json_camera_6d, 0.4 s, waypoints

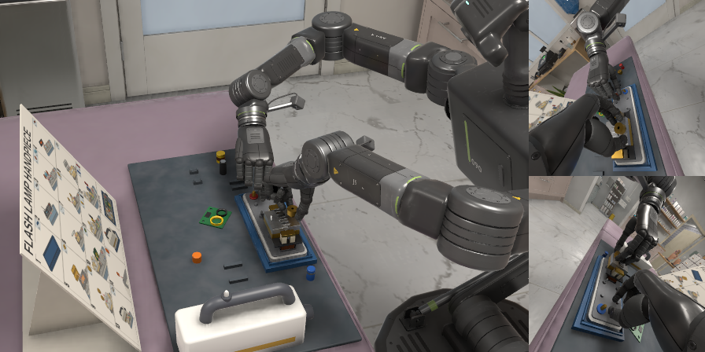R -5 34 1455, -1 93 36, 12 36 -92, 1, tips 16 36 124, 16 60 125, 7 43 74, -10 40 66, -21 39 59. L 54 63 1341, -3 80 60, 56 51 -65, 26, tips 15 -27 124, 24 -67 125, 6 -68 126, -10 -40 63, -22 -40 57. Camera 950, 3 -80 -60
{"right": {"position": [-0.005, 0.034, 1.455], "rotation": [0.993, -0.035, 0.117, 0.121, 0.361, -0.925], "gripper": 0.001, "thumb": [0.016, 0.036, 0.124], "index": [0.016, 0.060, 0.125], "middle": [0.007, 0.043, 0.074], "ring": [-0.010, 0.040, 0.066], "little": [-0.021, 0.039, 0.059]}, "left": {"position": [0.054, 0.063, 1.341], "rotation": [0.826, -0.317, 0.467, 0.563, 0.510, -0.650], "gripper": 0.026, "thumb": [0.015, -0.027, 0.124], "index": [0.024, -0.067, 0.125], "middle": [0.006, -0.068, 0.126], "ring": [-0.010, -0.040, 0.063], "little": [-0.022, -0.040, 0.057]}}

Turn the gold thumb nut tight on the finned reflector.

{"right": {"position": [-0.004, 0.043, 1.461], "rotation": [0.992, -0.041, 0.116, 0.123, 0.362, -0.924], "gripper": 0.014, "thumb": [0.015, 0.023, 0.126], "index": [0.016, 0.060, 0.125], "middle": [0.007, 0.043, 0.074], "ring": [-0.010, 0.041, 0.065], "little": [-0.021, 0.039, 0.060]}, "left": {"position": [0.055, 0.062, 1.342], "rotation": [0.392, -0.539, 0.745, 0.919, 0.258, -0.297], "gripper": 0.024, "thumb": [0.015, -0.027, 0.124], "index": [0.023, -0.066, 0.125], "middle": [0.006, -0.067, 0.125], "ring": [-0.010, -0.040, 0.066], "little": [-0.021, -0.039, 0.060]}}
